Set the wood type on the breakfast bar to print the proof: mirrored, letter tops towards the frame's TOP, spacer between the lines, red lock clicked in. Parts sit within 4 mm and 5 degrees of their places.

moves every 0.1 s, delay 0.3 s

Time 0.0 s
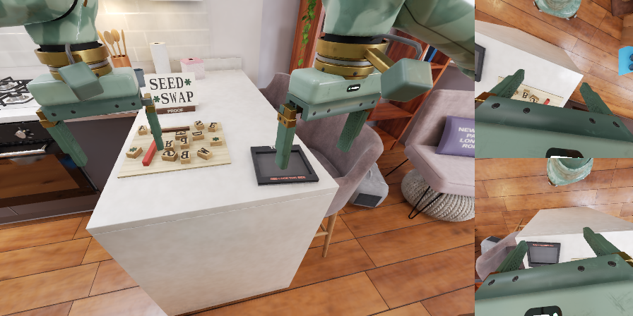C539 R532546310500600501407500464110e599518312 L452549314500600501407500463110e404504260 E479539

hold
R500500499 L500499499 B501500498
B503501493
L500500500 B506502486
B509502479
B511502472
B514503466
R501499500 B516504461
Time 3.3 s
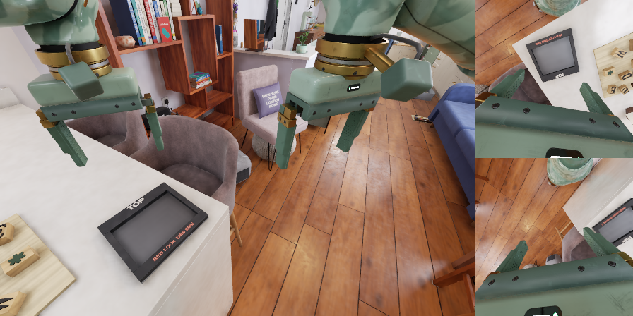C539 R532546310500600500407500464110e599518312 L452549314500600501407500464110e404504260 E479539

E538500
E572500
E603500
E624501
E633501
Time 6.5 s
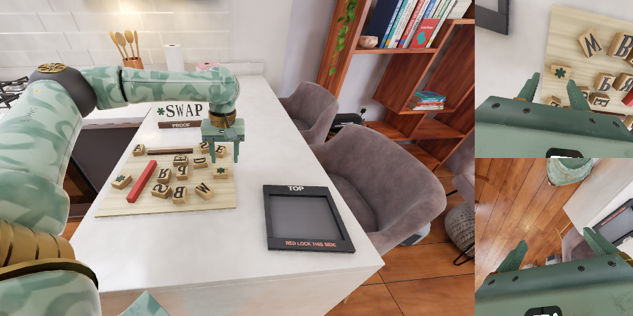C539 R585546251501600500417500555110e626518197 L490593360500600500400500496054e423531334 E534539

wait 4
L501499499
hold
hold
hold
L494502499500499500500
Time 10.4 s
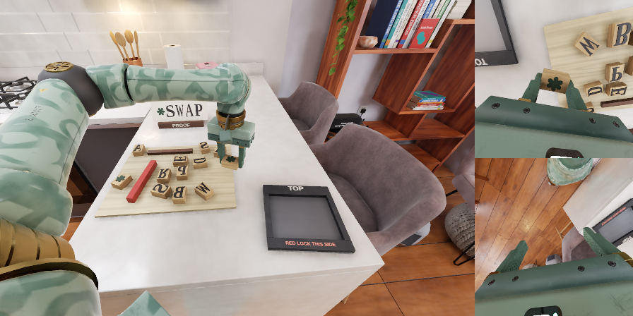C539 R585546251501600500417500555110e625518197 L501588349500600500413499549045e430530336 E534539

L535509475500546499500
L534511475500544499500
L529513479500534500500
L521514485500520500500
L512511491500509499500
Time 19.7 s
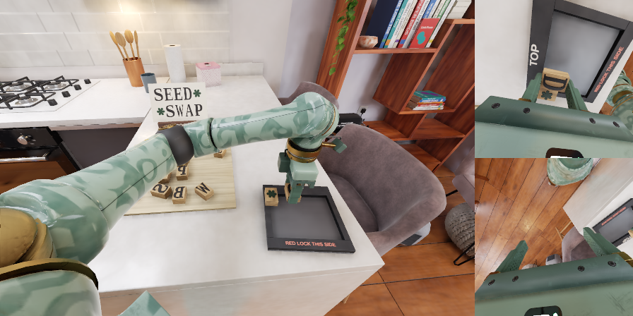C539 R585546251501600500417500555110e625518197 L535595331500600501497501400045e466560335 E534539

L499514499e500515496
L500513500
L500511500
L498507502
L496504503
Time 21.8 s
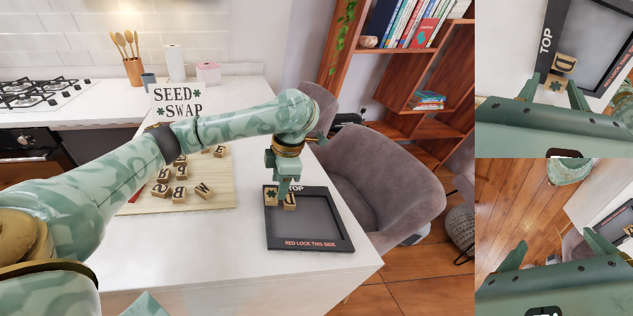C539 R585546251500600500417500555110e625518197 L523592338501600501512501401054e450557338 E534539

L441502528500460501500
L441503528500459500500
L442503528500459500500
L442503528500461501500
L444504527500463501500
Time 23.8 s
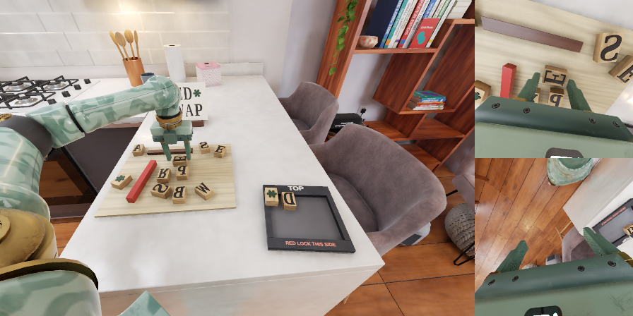C539 R585546251501600500417500555110e625518197 L452600372500600500600500508054e400548321 E534539

hold
hold
hold
L500500500500499500460
L500500500500500500460
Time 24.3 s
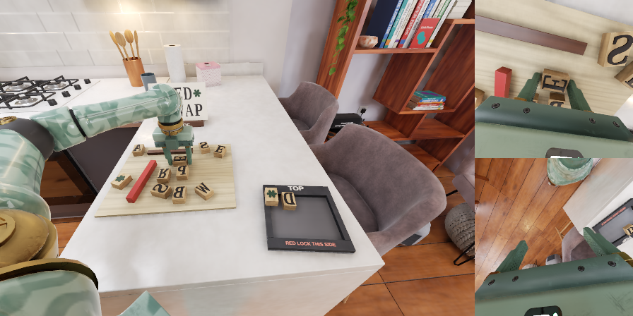C539 R585546251501600500417500555110e625518197 L452604372500600500600500508054e401549321 E534539

L500500499500500500460
L500500499500500500490
L500497499500500500490
L501486499500500500490
L505474498500499500500
L519466491500494500500
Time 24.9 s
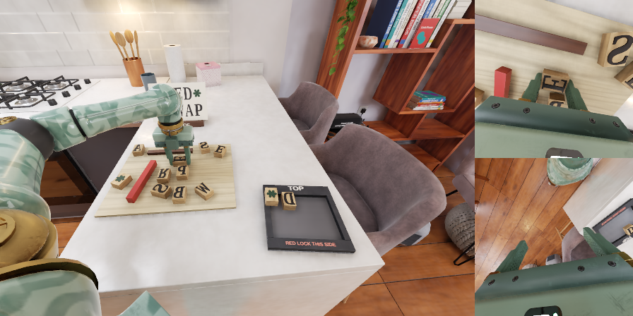C539 R585546251501600500417500555110e625518197 L453604372500600500600500508045e401549321 E534539

L534465484500487500500
L546475479500480500500
L554488475499475500500
L558496474499472500500
L559500473500471500500
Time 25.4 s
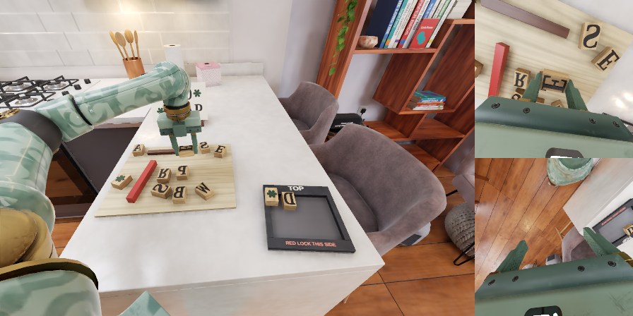C539 R585546251501600500417500555110e625518197 L466588366500600501596500527045e407546326 E534539

L558503473500470500500
L558504473500469500500
L558505473500469499500
L558506473501469499500
L558506474501469499500
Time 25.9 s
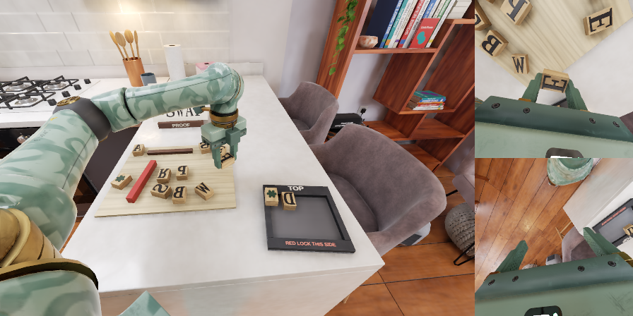C539 R585546251501600500417500555110e625518197 L496588353499600500572500570045e424545335 E534539

L557505474500470499500
L555506475500473499500
L551507477500477499500
L540508481500485499500
L526507487500493499500
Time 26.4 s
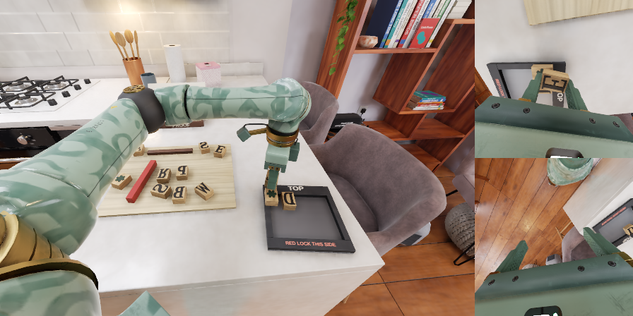C539 R585546251501600500417500555110e625518197 L528591338499600501522500597045e453541339 E534539

L512504494
L503501499
hold
hold
L499504500
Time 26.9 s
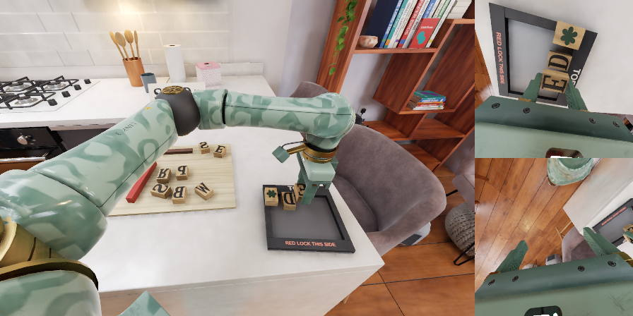C539 R585546251501600500417500555110e625518197 L543595331500600501503499600045e471540336 E534539

L499508500
L499511500
L500514500
L500513499
L499514500
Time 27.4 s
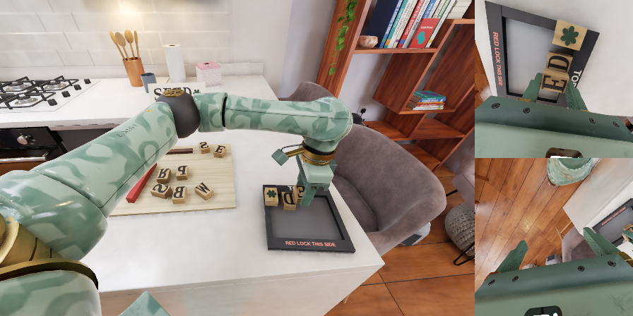C539 R585546251501600500417500555110e625518197 L543598331500600500504500600045e471542336 E534539

L497516502
L495516503
hold
L495512503
L495511503
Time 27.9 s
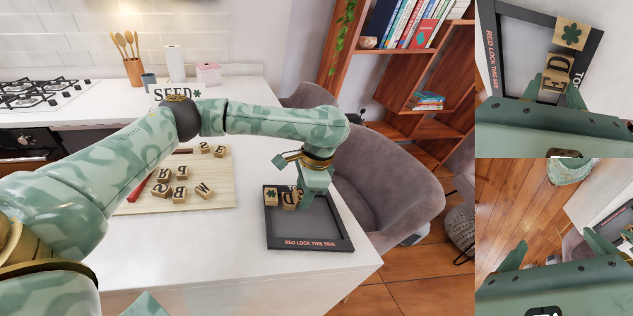C539 R585546251500600500417500555110e625518198 L543601332500600500503500600045e471545337 E534539

hold
L496510503
L498506501500500500500
L502502499500500499500
L505500493500500497500
L508499488500500494500
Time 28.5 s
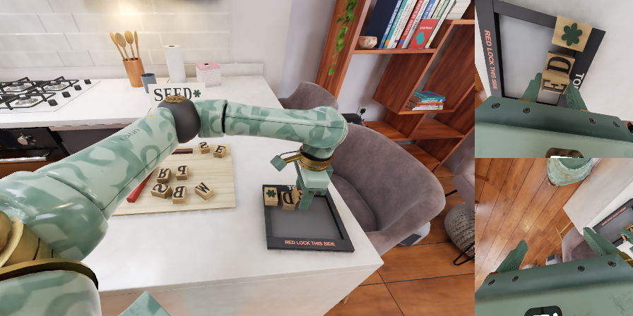C539 R585546251500600500417500555110e625518198 L543601332500600500503500600044e471545337 E534539

L507501488500500494500
L504506490500500496500
L502509495
L500508499e500510499
L500505499
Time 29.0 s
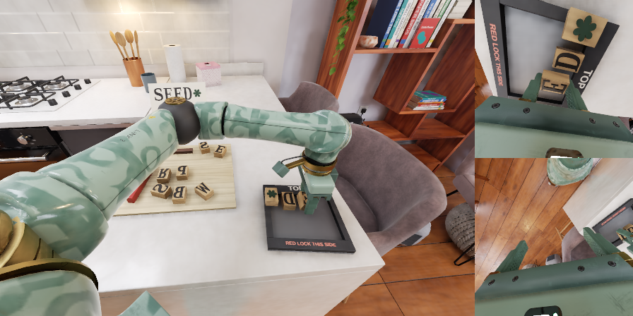C539 R585546251501600500417500555110e625518197 L547602327507600500503499600044e471547336 E534539

hold
hold
L499500500
L499500500500500500510
L499500500500500500509
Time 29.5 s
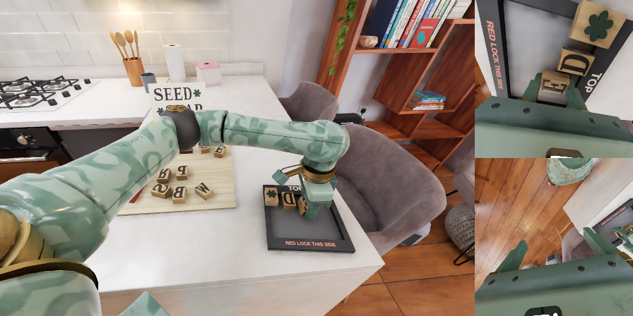C539 R585546251501600500417500555110e625518197 L547605326508600500503499600044e471550336 E534539

hold
hold
hold
L499497500500500502500
L498494500500500505500
L497493500500500506500
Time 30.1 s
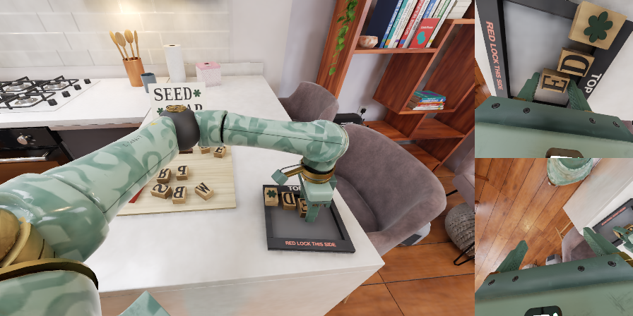C539 R585546251501600500417500555110e625518197 L547605326508600500503499600054e470550336 E534539

L497494500500500505500
L498496499
L498498500500500501500
L499500500
hold
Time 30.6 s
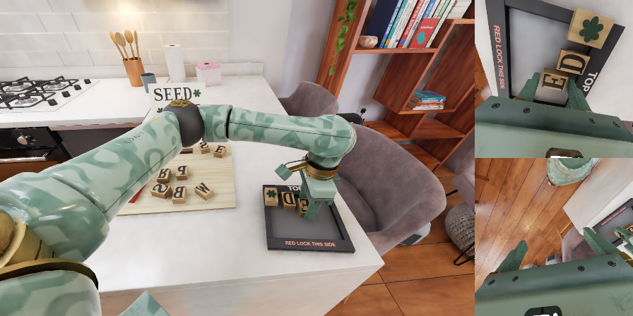C539 R585546251501600500417500555110e625518197 L546603326501600500503500600053e473546335 E534539

hold
hold
hold
L500500499
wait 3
L499500499500500500460
L499499499500500500460
L500499500500500500490
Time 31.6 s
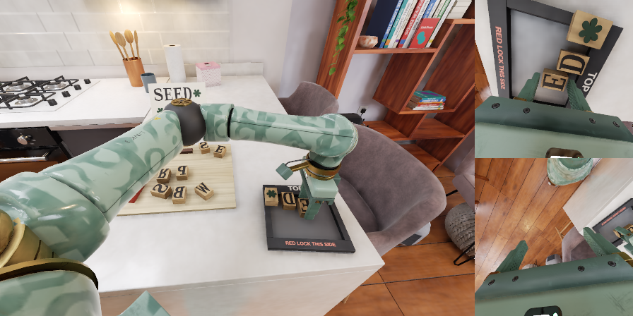C539 R585546251501600500417500555110e625518197 L546602326500600500503500600053e474546335 E534539

L500500500500500500490
L499499502500500500490
L498496505
L497496509501500499500
L496499511
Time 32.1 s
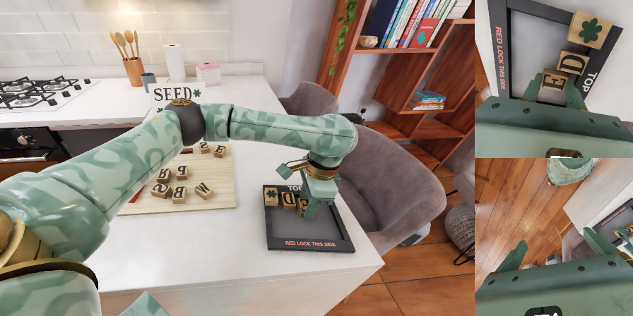C539 R585546251501600500417500555110e625518197 L546602326500600500503500600045e474546335 E534539

L496501510
L497502507
L498502503
hold
hold
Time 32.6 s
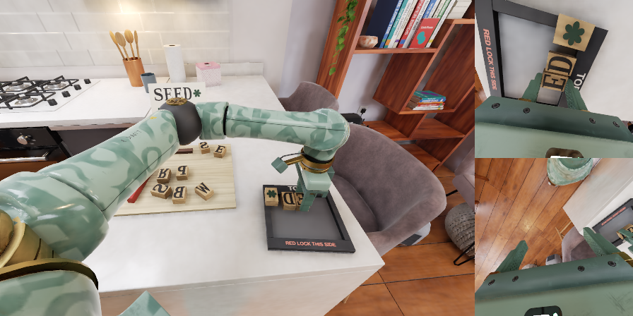C539 R585546251501600500417500555110e625518197 L544602331501600501503499600045e471546336 E534539

hold
L500500500500500500510
L500500500500500500509
hold
hold
L498495500
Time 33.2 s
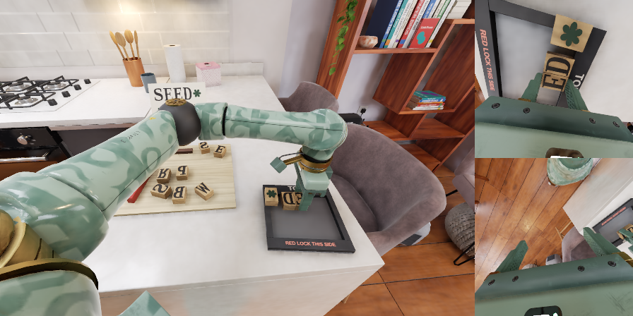C539 R585546251501600500417500555110e625518197 L544602332501600501503499600055e471546336 E534539

L495489500
L487488501499501501500
L474493502499502501500
L468498502
L469500501
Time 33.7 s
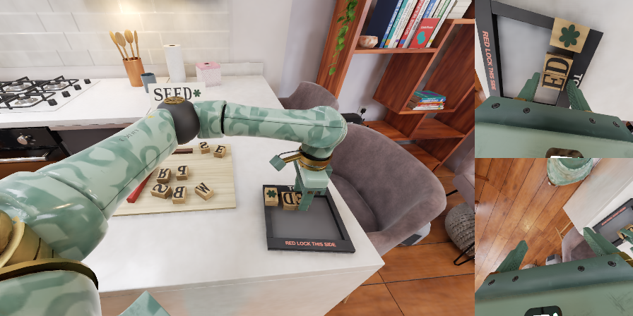C539 R585546251500600500417500555110e625518197 L543600332501600501503499600054e470545336 E534539

L474501501
L478501501
L485501500
L493500500
hold
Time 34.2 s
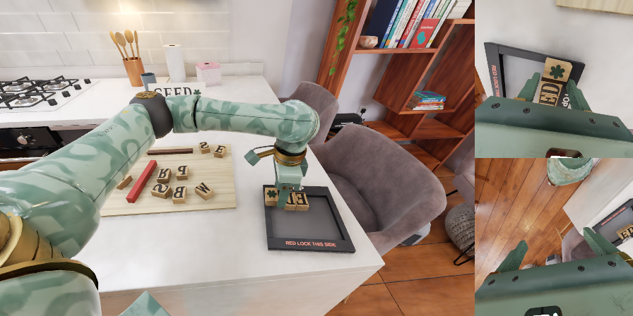C539 R585546251500600500417500555110e625518197 L527599333500600500505500600054e453544339 E534539

hold
hold
L500500500500500500460
L500500500500500500460
L500500499500500500460
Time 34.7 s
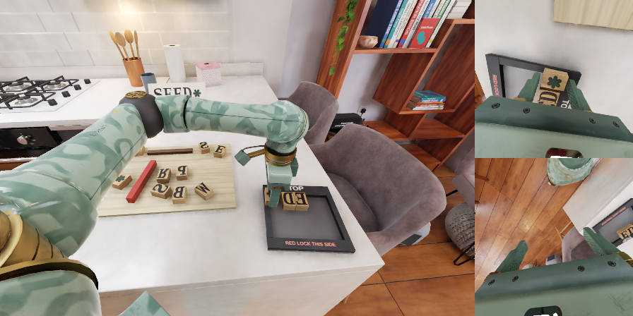C539 R585546251500600500417500555110e625518197 L524599333500600500505500600054e452544339 E534539

L499500499500500500490
L501499499501500500490
L503497498501499500490
L506496496
L508498496500499499500
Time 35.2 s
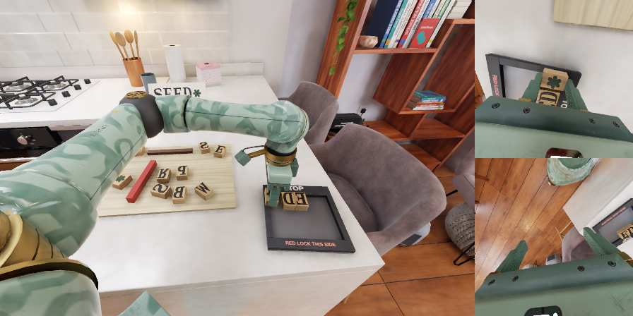C539 R585546251501600500417500555110e625518197 L524599333500600500505500600045e452544339 E534539

L507500497
L503500498
hold
hold
hold
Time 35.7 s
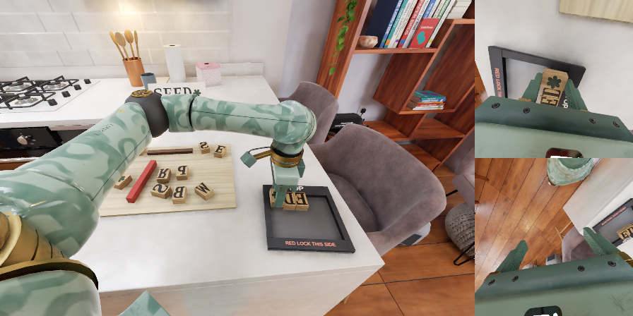C539 R585546251501600500417500555110e625518197 L527598331501600501503499600044e455543339 E534539

L499502500
L499505500
L500507499
L500507499
L498505502
L497504504
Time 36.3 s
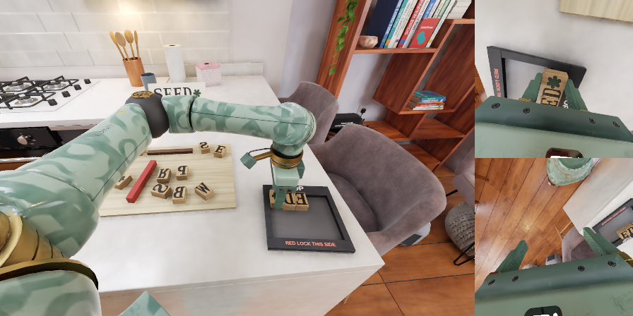C539 R585546251501600500417500555110e625518197 L527600331501600501503499600044e455544339 E534539

hold
hold
hold
L499501501501500501510
L499501501501500500509
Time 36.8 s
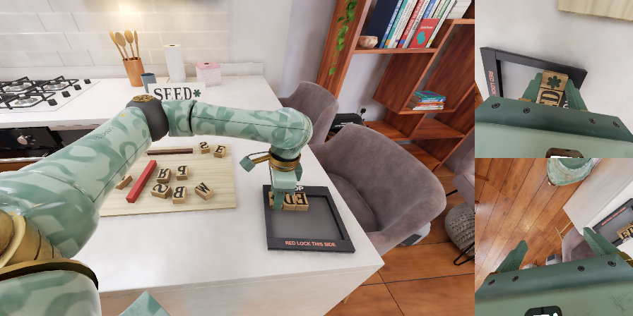C539 R585546251500600500417500555110e625518197 L527602332501600500503500600044e454546339 E534539

L499498500500500500500
L498487500
L497476503500498500500
L490472512500486500500
L483472522500472500500
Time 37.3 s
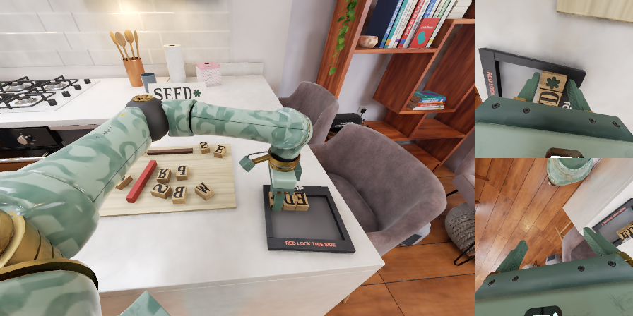C539 R585546251501600500417500555110e625518197 L526600333500600500503500600053e454544339 E534539

L479480527500462500500
L477490529500455500500
L477496529500452500500
L478498528500452500500
L478500528500453501500
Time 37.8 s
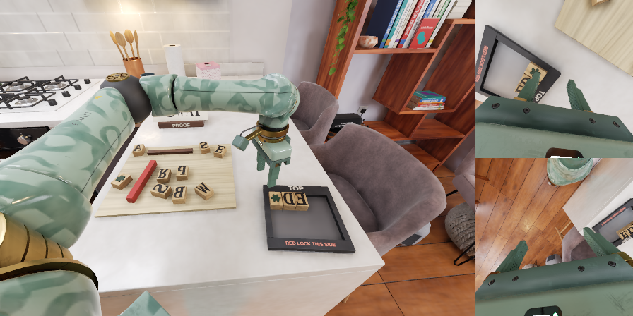C539 R585546251501600500417500555110e625518197 L519589343501600501457500591053e447535339 E534539

L479501528500453501500
L479501527500452500500
L479502526500452500500
L479502526501453500500
L480502526501453501500
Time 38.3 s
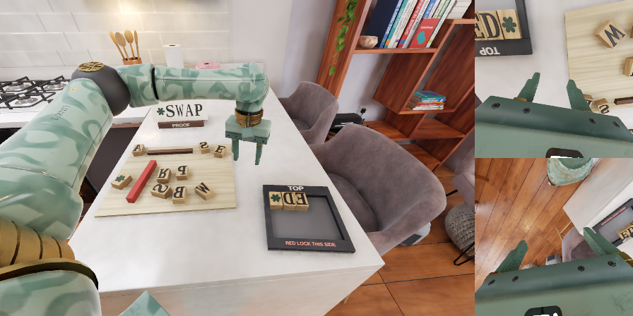C539 R585546251500600500417500555110e625518197 L505589360500600500401500511053e436530337 E534539

L479502526500452501500
L478502527500453500500
L478503528501455500500
L478504527501460501500
L482505523501472500500
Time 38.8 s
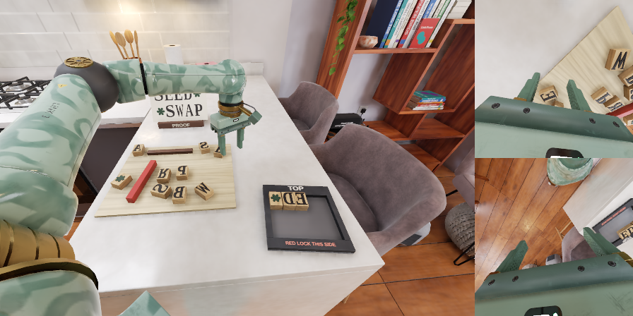C539 R585546251500600500417500555110e625518197 L493590375500600499431500428053e433528336 E534539

L488506517501485500500
L493504508500494500500
hold
hold
L500499500
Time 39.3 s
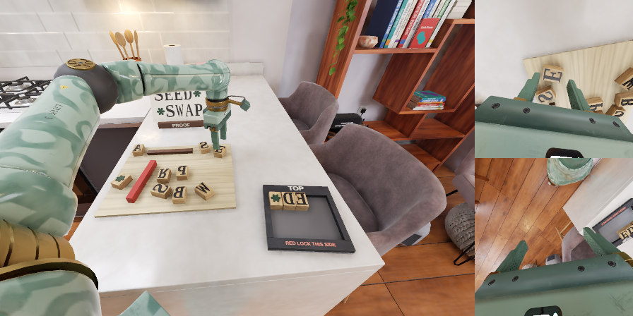C539 R585546251501600500417500555110e625518197 L485593386500600500471500404053e433529336 E534539

hold
L500500500
L500505500500499500500
L500511500
L500513500
